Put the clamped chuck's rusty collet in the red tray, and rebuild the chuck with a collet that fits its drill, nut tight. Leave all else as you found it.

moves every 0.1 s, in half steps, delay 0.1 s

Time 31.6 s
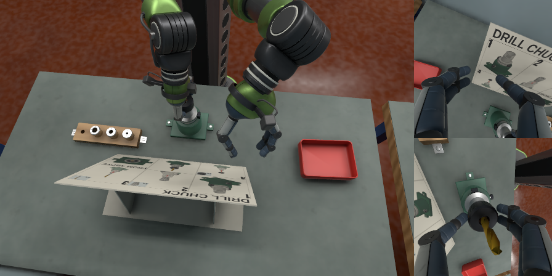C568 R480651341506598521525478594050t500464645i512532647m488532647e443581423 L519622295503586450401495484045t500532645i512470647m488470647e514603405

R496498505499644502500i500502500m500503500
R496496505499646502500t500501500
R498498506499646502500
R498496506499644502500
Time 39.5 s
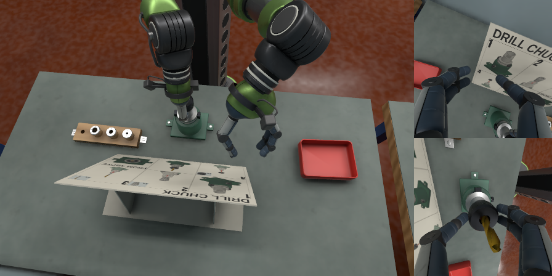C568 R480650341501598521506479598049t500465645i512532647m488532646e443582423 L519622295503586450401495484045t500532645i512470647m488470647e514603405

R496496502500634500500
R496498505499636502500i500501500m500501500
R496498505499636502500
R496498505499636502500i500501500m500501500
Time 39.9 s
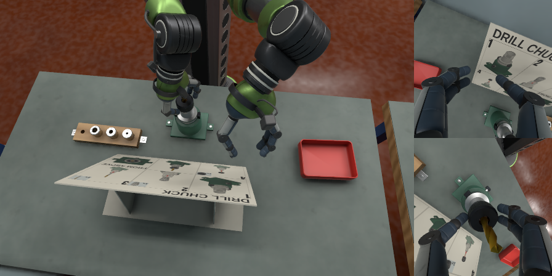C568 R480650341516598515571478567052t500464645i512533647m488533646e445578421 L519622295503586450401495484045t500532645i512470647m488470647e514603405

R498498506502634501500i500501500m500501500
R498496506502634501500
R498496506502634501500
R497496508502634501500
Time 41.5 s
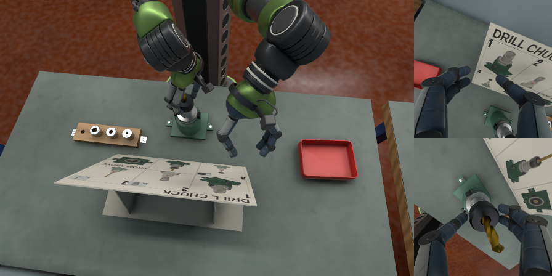C568 R481650341485598485432479430053t500464645i512534647m488534646e443574415 L519622295503586450401495484045t500532645i512470647m488470647e514603405

R499498502504634482500
R498498503502634481500
R498498503498634480500
R498498503495634481500
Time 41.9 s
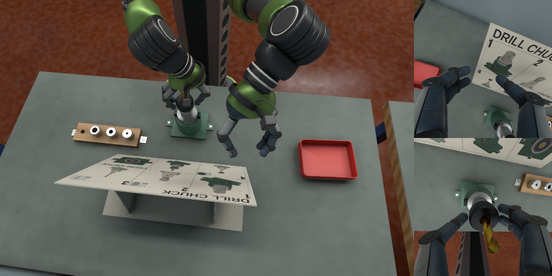C568 R481650341486599500401486498053t500464645i512534647m488534646e439581421 L519622295503586450401495484045t500532645i512470647m488470647e514603405

R498498503491634483500
R498496503488628486500
R500496503490592490500
R503496502492550494500
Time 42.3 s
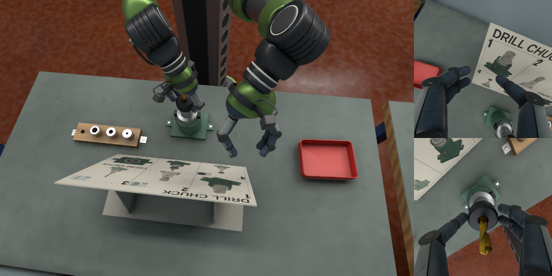C568 R480650341497600503427496568053t500464645i512534647m488534646e435589431 L519622295503586450401495484045t500532645i512470647m488470647e514603405

hold
hold
hold
hold
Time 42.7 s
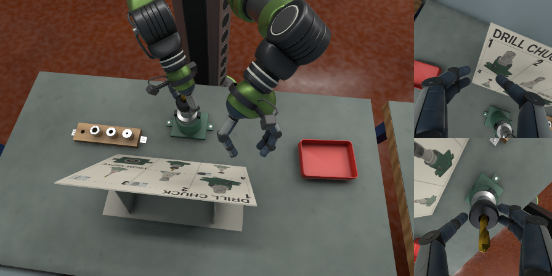C568 R481650341500600500443500582053t500464645i512534647m488534646e435591434 L519622295503586450401495484045t500532645i512470647m488470647e514603405

Rt500505500i500495500m500495500
hold
Rt500505500i500495500
Rt500505500i500495500m500495500
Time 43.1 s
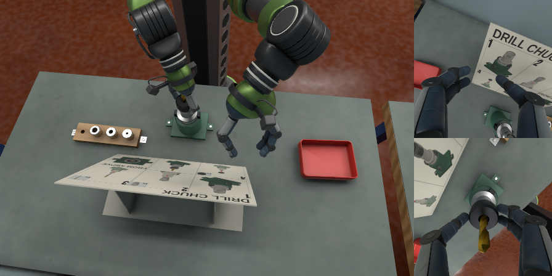C568 R481650341500600500443500582047t500467645i512532647m488531646e435591434 L519622295503586450401495484045t500532645i512470647m488470647e514603405

Rt500505499i500496499
Rt500516495i500487497m500488497
Rt500526490i500479494m500480494
Rt500529489i500476493m500477493
R498498503500480500500t500529489i500475492m500477493
R496498505500444500500t500528489
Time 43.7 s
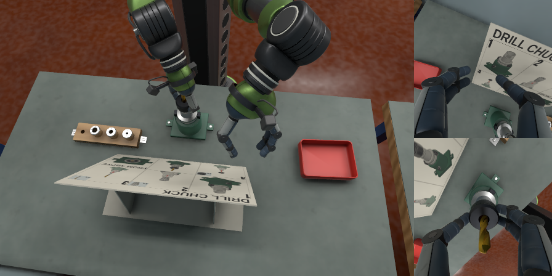C568 R481650341500600500443500582040t500471644i512530646m488529646e435591434 L519622295503586450401495484045t500532645i512470647m488470647e514603405

R498496506500410500500
R499496504500390500500t500528490i500476493
R499496504500382497500
R498496503500380497500
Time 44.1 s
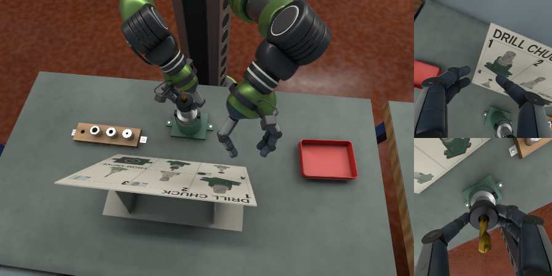C568 R481650341499600500411499546040t500471644i512529646m488528646e434589431 L519622295503586450401495484045t500532645i512470647m488470647e514603405

R498496503500380497500
R498494503501380498500t500527490i500477493m500479493
R499494502501380498500
R499494502501378498500
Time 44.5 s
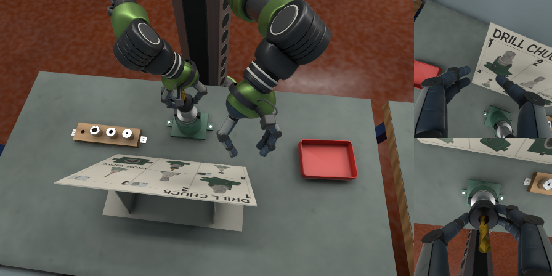C568 R481650341499600500402499480040t500471644i512529646m488528646e435582420 L519622295503586450401495484045t500532645i512470647m488470647e514603405

R500492503501400498500
R500488503501436498500
R500486503
hold
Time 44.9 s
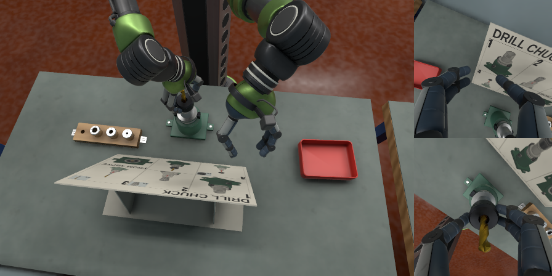C568 R480650341500600500425500434040t500471644i512529646m488528646e440568408 L519622295503586450401495484045t500532645i512470647m488470647e514603405

hold
hold
hold
hold
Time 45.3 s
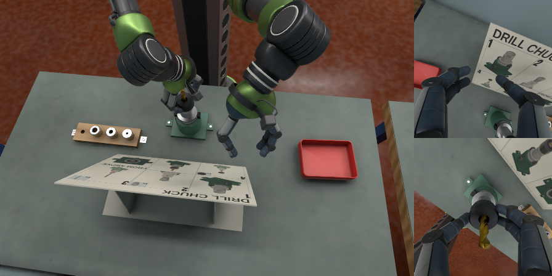C568 R481649341500600500426500433040t500471644i512529646m488528646e440567407 L519622295503586450401495484045t500532645i512470647m488470647e514603405

R499486504500502500500
R499474504500506500500
R499468504500510500500
R498466506500516500500
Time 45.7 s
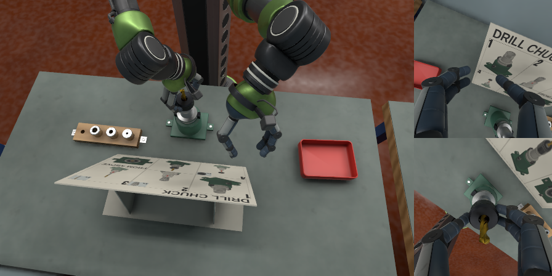C568 R481647341500600500425500434040t500471644i512529646m488528646e440568408 L519622295503586450401495484045t500532645i512470647m488470647e514603405

R499466504498520499500
R499466504500522500500
R499464504500522500500
R499464504500524500500
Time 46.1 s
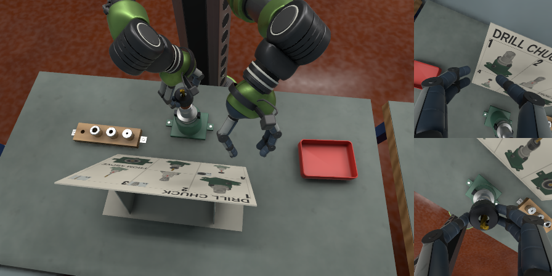C568 R481641341500600500418500443040t500471644i512529646m488528646e438573412 L519622295503586450401495484045t500532645i512470647m488470647e514603405

R499460504500526500500
R499458504500530500500
R499452504500532500500
R496450505498534499500
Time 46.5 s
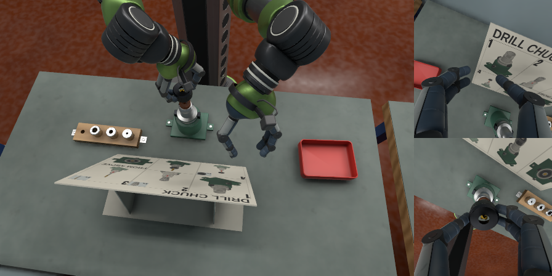C568 R481635341500600500410500456040t500471644i512529646m488528646e437576415 L519622295503586450401495484045t500532645i512470647m488470647e514603405

R489444507492532497500
R476446517485528493500
R453474534474520487500
R428510550467512484500
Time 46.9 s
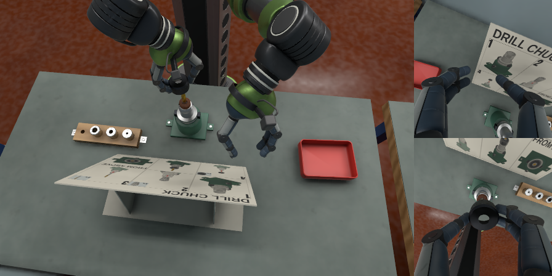C568 R479627342502600495404501472040t500471644i512529646m488528646e435582420 L519622295503586450401494484045t500532645i512470647m488470647e514603405

R413550559462508483500
R412574560464506487500
R420594556472506490500
R428604550481506495500
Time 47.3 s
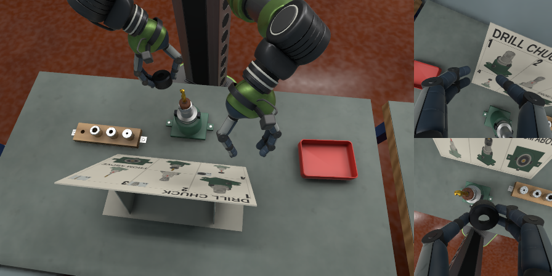C568 R465635350510596475403504477040t500471644i512529646m488528646e424596441 L519622295503586450401495484045t500532645i512470647m488470647e514603405

R438614540493506499500
R447620535505506504500
R455624528519506508500
R464626523530506511500
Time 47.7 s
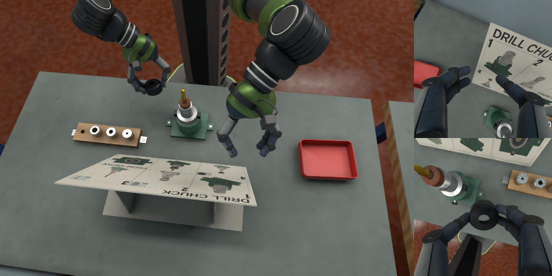C568 R455654356510595471402504480040t500471644i512529646m488528646e419601454 L519622295503586450401494484045t500532645i512470647m488470647e514603405

R473622515537506511500
R483616509539506513500
R491600505533504510500
R496582505525502507500
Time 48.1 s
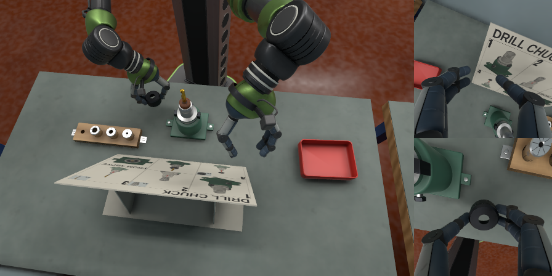C568 R451675359503600491401501484040t500471644i512529646m488528646e420598446 L519622295503586450401495484045t500532645i512470647m488470647e514603405

R499558504515500504500
R499536504
R499518504
hold
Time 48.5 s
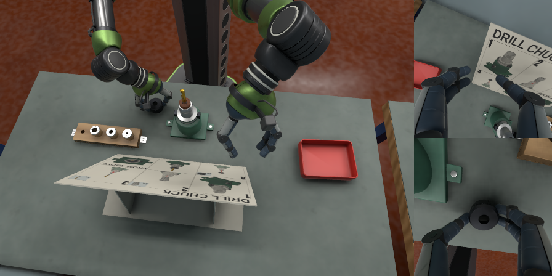C568 R450685359500600500401500484040t500471644i512529646m488528646e422593435 L519622295503586450401495484045t500532645i512470647m488470647e514603405

Rt500526491m500478493
hold
hold
Rt500520494i500482495m500483495
Rt500507499i500494499m500494499
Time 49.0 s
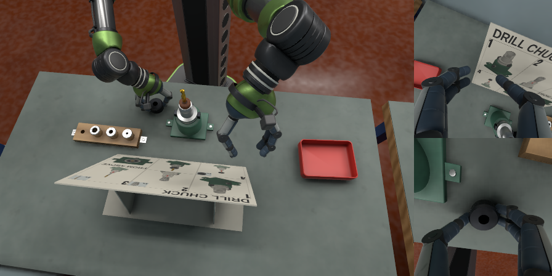C568 R450685359500600500401500484040t500471645i512529646m488528646e422593434 L519622295503586450401495484045t500532645i512470647m488470647e514603405

Rt500499500i500501500m500501500
R500496503t500498500i500502500m500502500
Rt500497500i500503500m500503500
R500494503t500497500i500504500m500504500
R499484502t500497500
R499470502t500498500m500503500
R499450504493502499500t500498500
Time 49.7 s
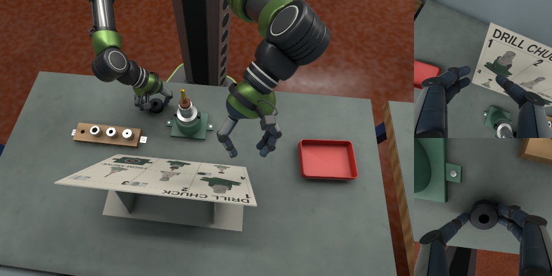C568 R451685359500600500401500484049t500467645i512534647m488533646e422593435 L519622295503586450401495484045t500532645i512470647m488470647e514603405

R499432504487502497500
R503412505474504495500
R506396502466504491500
R514384498460506489500t500499501
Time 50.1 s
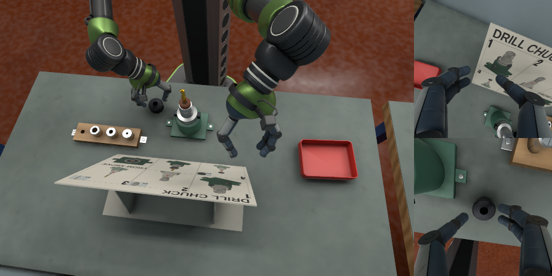C568 R451675359501600493401500485052t500465645i512535647m488534646e420597443 L519622295503586450401495484045t500532645i512470647m488470647e514603405

R522376495461506487500
R530374488469506488500
R536374483477506490500
R545376475488506493500
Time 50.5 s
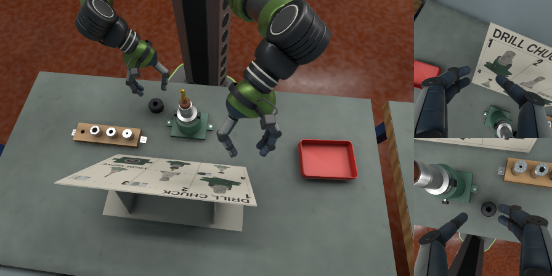C568 R454655358507596472401504488053t500464646i512535647m488534646e419601456 L519622295503586450401495484045t500532645i512470647m488470647e514603405

R554380471498506496500
R561386464510506500500
R569392461519508505500
R579404455526508513500
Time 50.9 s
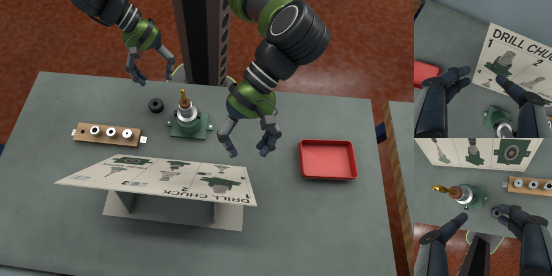C568 R462635352509595469401506492053t500464646i512535647m488534646e421600451 L519622295503586450401495484045t500532645i512470647m488470647e514603405

R585422450532508518500
R581462452535508523500
R572500457534508524500
R548526474527506521500
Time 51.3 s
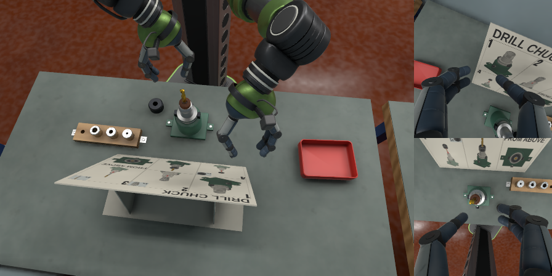C568 R475623344499599485400498497053t500464646i512535647m488534646e431590431 L519622295503586450401495484045t500532645i512470647m488470647e514603405

R526532490519504515500
R510524500511502509500
hold
hold
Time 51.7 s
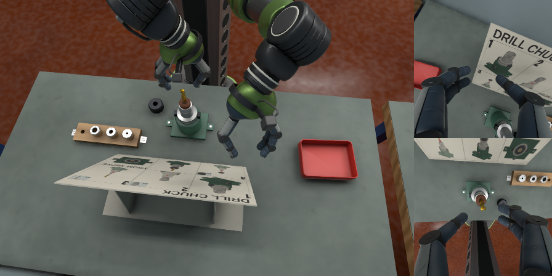C568 R482627341488599499401488499053t500464646i512535647m488534646e438581421 L519622294503586450401495484045t500532645i512470647m488470647e514603405

hold
hold
hold
hold
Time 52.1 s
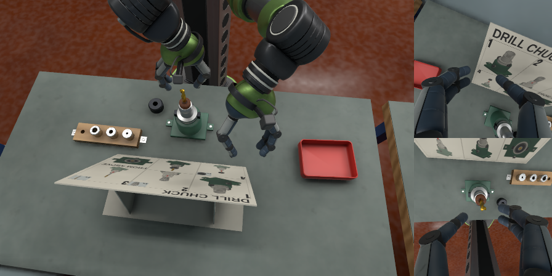C568 R482628341488599500401488499053t500464646i512535647m488534646e439581421 L519622295503586450401495484045t500532645i512470647m488470647e514603405

R498512503t500509500i500492500m500492500
R498528503t500512500i500488500m500488500
R498548503t500513500i500488500m500488500
R499558504t500502499i500499500m500499500
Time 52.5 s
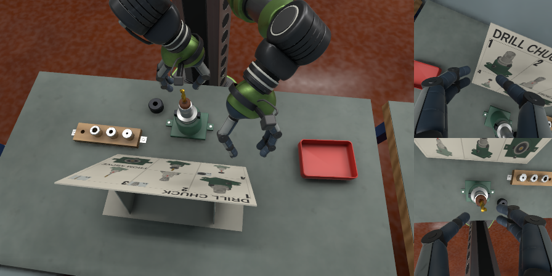C568 R482630341488599500401488499042t500470646i512529647m488529646e439581421 L519622295503586450401495484045t500532645i512470647m488470647e514603405

R499558504t500509497i500494498m500494498
R500548503t500504500i500497500m500497500
R500534503t500508498i500494499m500494499
R500524503t500515495i500487497m500488497
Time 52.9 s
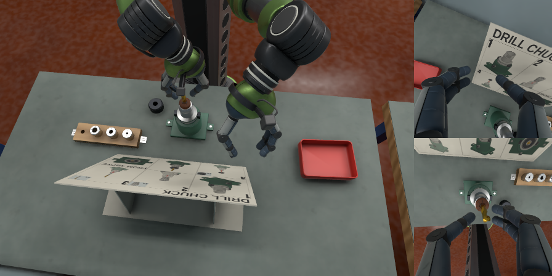C568 R482639341488599500401488499026t500479644i512522646m488522646e438581421 L519622295503586450401495484045t500532645i512470647m488470647e514603405

Rt500499501i500498501m500499501
Rt500504499i500496499m500497499
R498500503t500491503i500505502m500504502
Rt500495502m500503501
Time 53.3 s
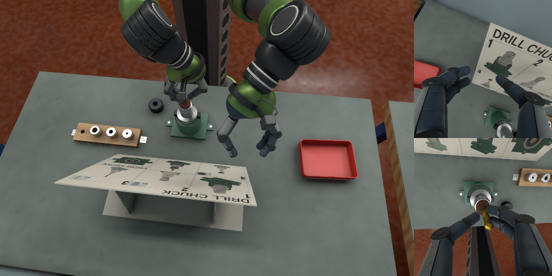C568 R482642341488599500401488499014t500485644i512516646m488517645e439581421 L519622295503586450401495484045t500532645i512470647m488470647e514603405

hold
hold
R500498503t500505500i500496500m500496500
R502498504
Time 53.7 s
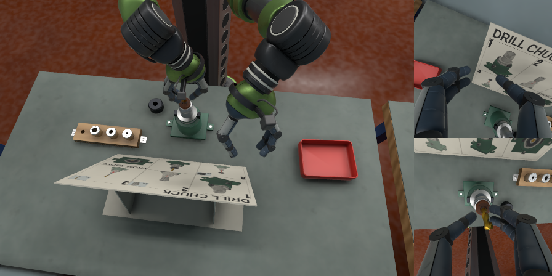C568 R482643341488599500401488499022t500480646i512519646m488519646e438581421 L519622295503586450401495484045t500532645i512470647m488470647e514603405

Rt500505500i500495500
Rt500505500i500495500m500496500
R500498503t500505500i500495500m500496500
Rt500505500i500495500m500496500
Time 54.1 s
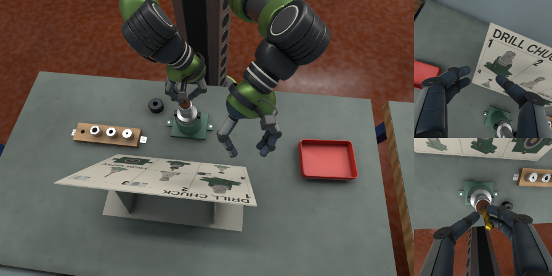C568 R482643341488599500401488499010t500486646i512514647m488514646e439581421 L519622295503586450401495484045t500532645i512470647m488470647e514603405

Rt500505500i500495500m500496500
Rt500505500i500495500m500496500
Rt500505500i500495500m500496500
Rt500500499i500494500m500501500
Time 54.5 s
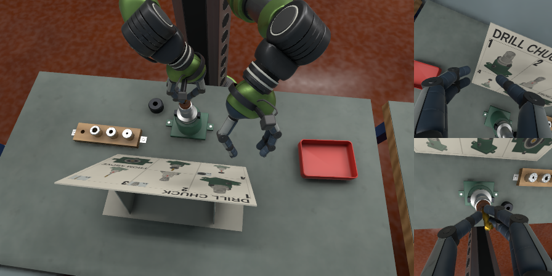C568 R482642341488599500401488499002t500491646i512510647m488511647e439581421 L519622295503586450401495484045t500532645i512470647m488470647e514603405

Rt500503498i500497498m500498499
R498496503t500507497i500495497m500495498
R499484504t500507497i500497497m500496498
R499470504t500505498i500498499
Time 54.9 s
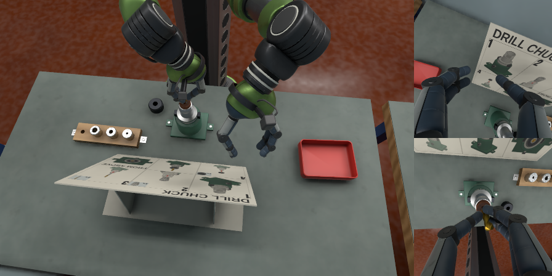C568 R482642341488599500401488499000t500492645i512508647m488510647e439581421 L519622295503586450401495484045t500532645i512470647m488470647e514603405

R500456503i500497499
R500446503
R499436502t500505498m500496499
R496428505i500496498m500495499 L498498503
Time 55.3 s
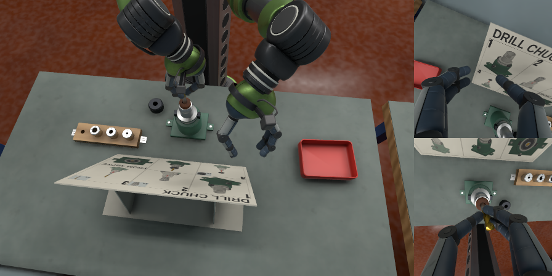C568 R482636341488599500401488499000t500493645i512508647m488511646e439581421 L519622295503586450401495484045t500532645i512470647m488470647e514603405

R479424514500504500500t500506497i500495498 L482500504499498504500
R459426526500510500500m500495498 L462502503501494508500
R424450545500516500500 L427506509500488516500
R397478559500520500500t500505498 L401512516500482523500
